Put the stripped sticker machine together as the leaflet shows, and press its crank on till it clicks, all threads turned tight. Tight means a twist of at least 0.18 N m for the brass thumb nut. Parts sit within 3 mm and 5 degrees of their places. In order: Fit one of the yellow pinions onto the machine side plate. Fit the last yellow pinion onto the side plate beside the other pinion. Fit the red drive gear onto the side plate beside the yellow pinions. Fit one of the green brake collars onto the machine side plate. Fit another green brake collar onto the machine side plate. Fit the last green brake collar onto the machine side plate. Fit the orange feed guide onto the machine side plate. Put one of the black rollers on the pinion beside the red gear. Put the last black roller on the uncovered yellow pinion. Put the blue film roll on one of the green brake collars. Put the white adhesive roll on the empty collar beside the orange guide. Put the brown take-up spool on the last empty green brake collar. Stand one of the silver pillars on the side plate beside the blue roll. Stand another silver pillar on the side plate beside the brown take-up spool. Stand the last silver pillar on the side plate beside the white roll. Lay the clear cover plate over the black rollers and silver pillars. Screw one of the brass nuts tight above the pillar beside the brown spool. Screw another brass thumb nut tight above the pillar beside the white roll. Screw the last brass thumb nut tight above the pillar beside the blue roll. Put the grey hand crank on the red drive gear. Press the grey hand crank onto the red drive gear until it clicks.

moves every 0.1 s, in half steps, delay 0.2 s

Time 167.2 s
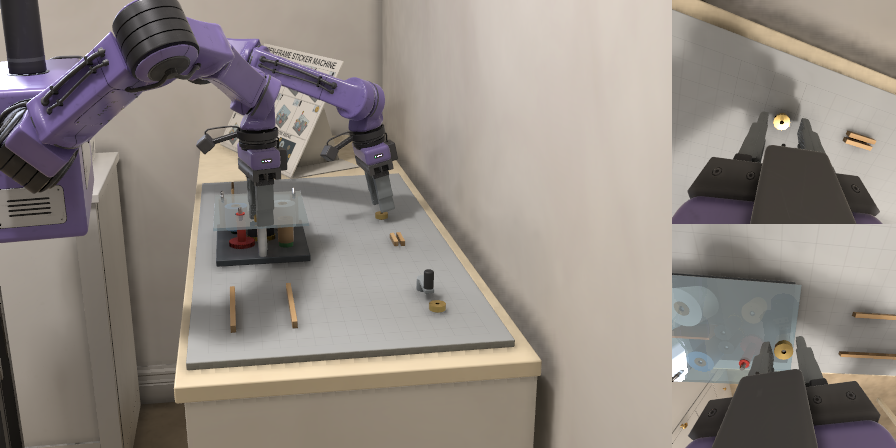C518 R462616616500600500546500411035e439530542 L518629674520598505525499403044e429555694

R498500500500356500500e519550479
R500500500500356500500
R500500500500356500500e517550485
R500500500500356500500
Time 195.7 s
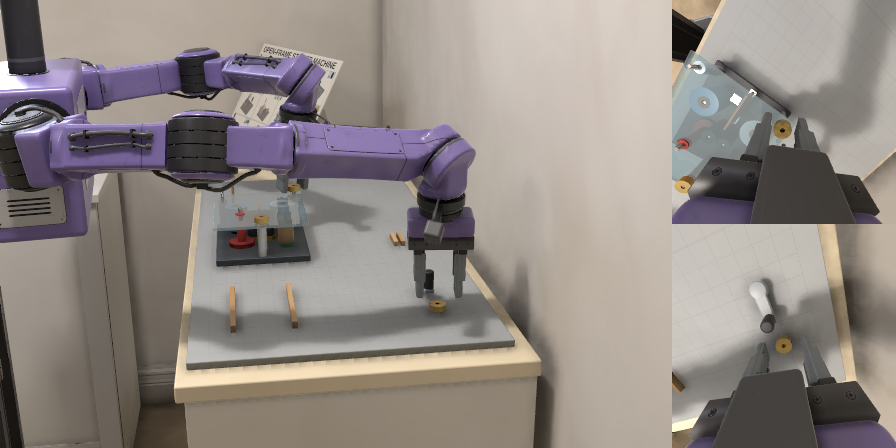C518 R533629563500600510600500497047e451564540 L473615663488598517584500554034e425567716

L500502494490430491500
L500504494489386485500e484484531
L500504494489364481500
L502502494491358478500e478476539
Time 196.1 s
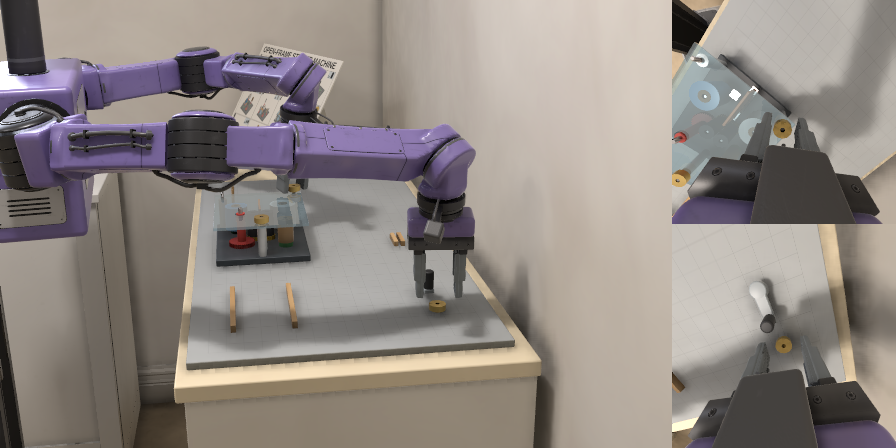C518 R533629563500600510600500497047e451564540 L473615662488598514576500565034e424566717

L504502496495358476500
L504502496499358480500e483464521
L502502498501358488500
L502500500500358496500e492458498
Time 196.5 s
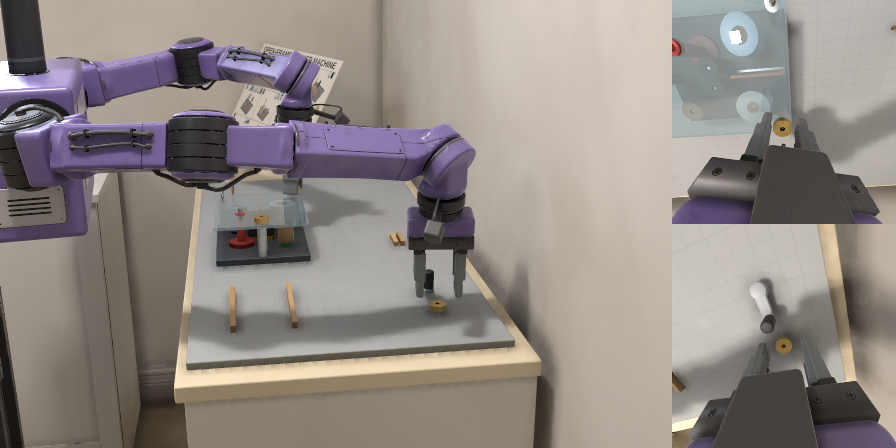C518 R533629563500600510600500497047e451564540 L474616661495600501504499600034e421562724

L500500502500358500500
L500500500500358502500e495456486
L500500500500356502500
L500498500500356500500e493454482
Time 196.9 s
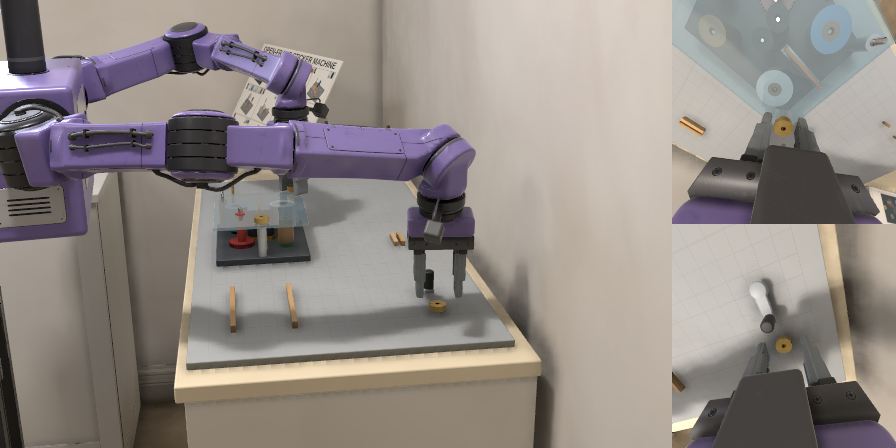C518 R533629563500600510600500497047e451564540 L474616661500600500436501576034e419554724

L500498500500356500500
L498498500500358500500e491454479
L500498500500358500500
L500500500500358502500e489454473
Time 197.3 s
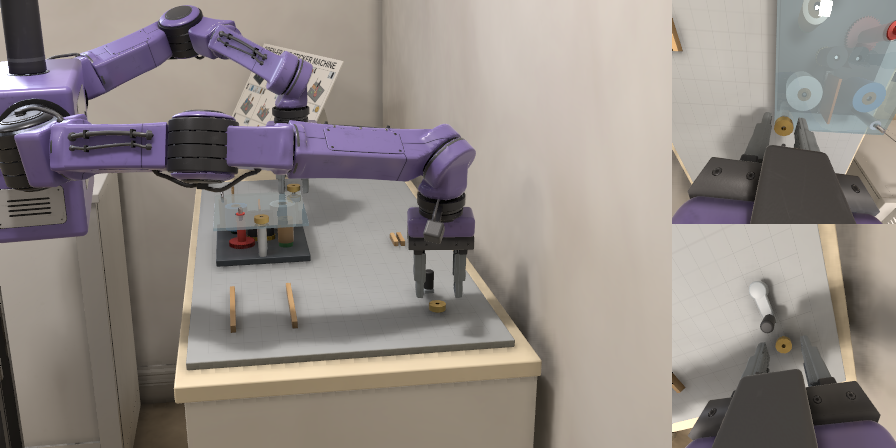C518 R533629563500600510600500497047e451564540 L474617661500600500400500491034e417546721

L500500500500358500500
L500500500500358500500e488456467
L500498500500358500500
L500498500498358500500e486458461
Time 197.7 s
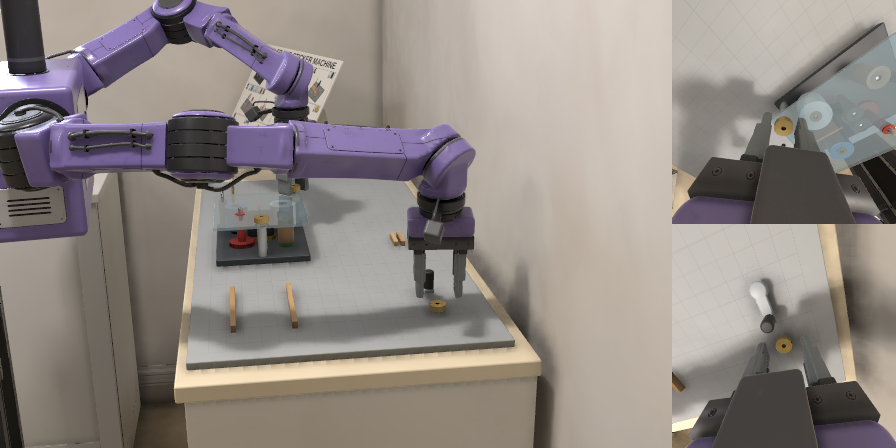C518 R533629563500600510600500497047e451564540 L474617661500600500441500420034e416537716

L500498500500356500500
L500500500500356500500e484458453
L500500500500356500500
L500500500498358500500
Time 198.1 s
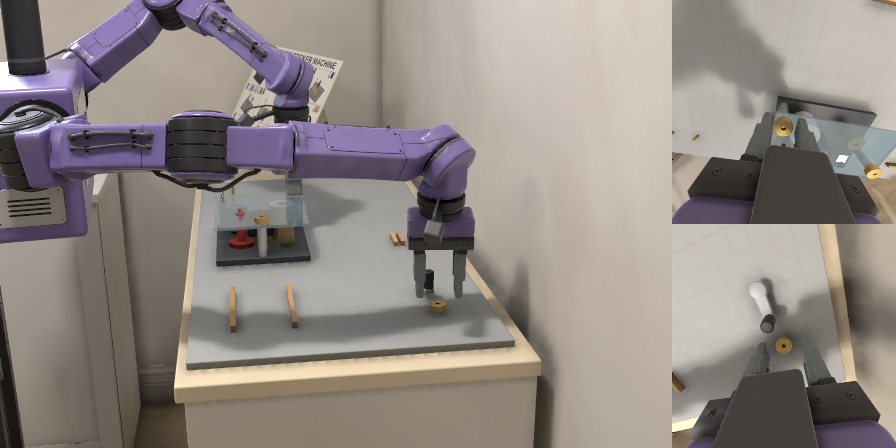C518 R533629563500600510600500497047e451565540 L474616661500600500521500402034e413529709

L500498500498358500500e483466443
L500498500500384500479
L500498500500428500500
L500500500
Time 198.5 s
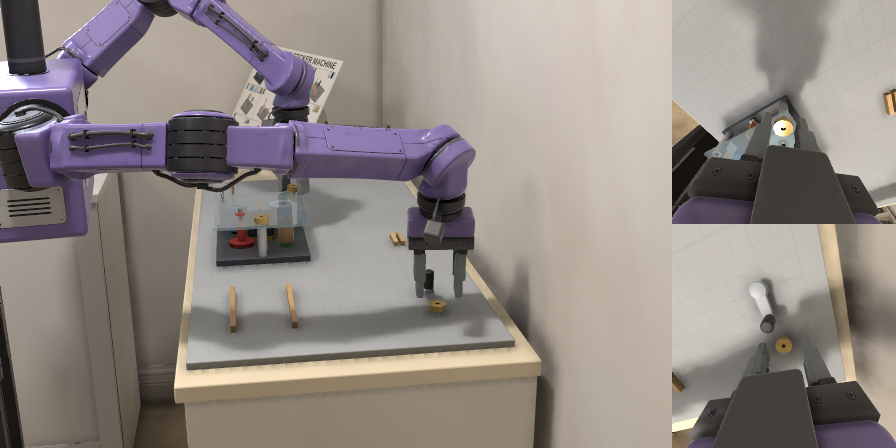C518 R533629563500600510600500497047e451564540 L474617661500600500588500452034e410523700

hold
L500500500500526500500
L500500500500572500500e510516535
L500500500500614500500
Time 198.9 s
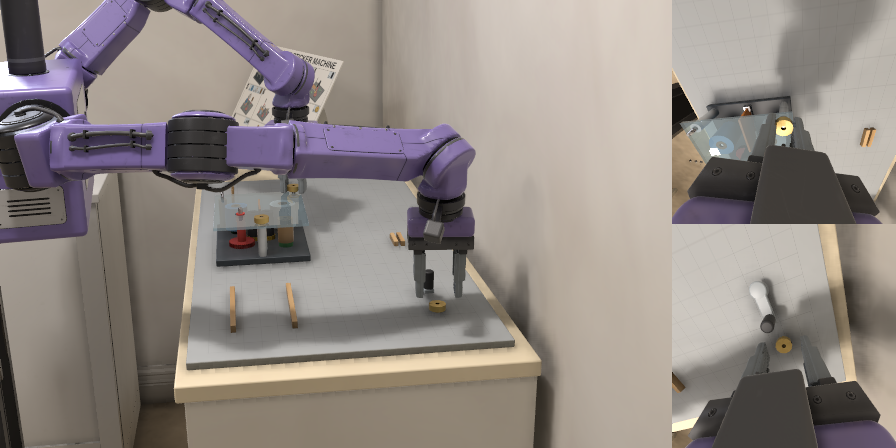C518 R533629563500600510600500497047e451564540 L474616661500600500598500482024e409521696

L500500500500636500500e519536561
L500500500500642500500
L500500500500642500500
L500500500500642500500e517546553
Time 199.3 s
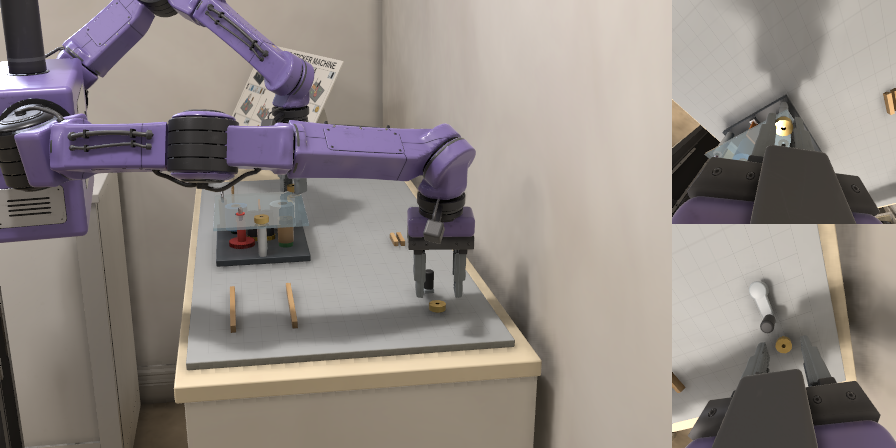C518 R533629563500600510600500497047e451564540 L474616661500600500575500434024e411524702

L500500500500642500500
L500500500500642500500
L500500500500644500500e514550539
L500500500500644500500
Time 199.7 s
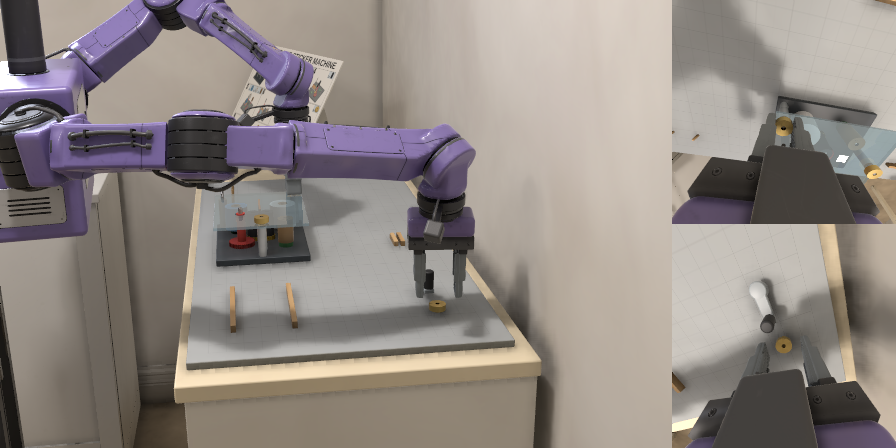C518 R533629563500600510600500497047e451564540 L474616661500600500500500400024e414532712

L500500500500642500500e512554535
L500500500500642500500
L500500500500642500500e510552529
L500500500500644500500
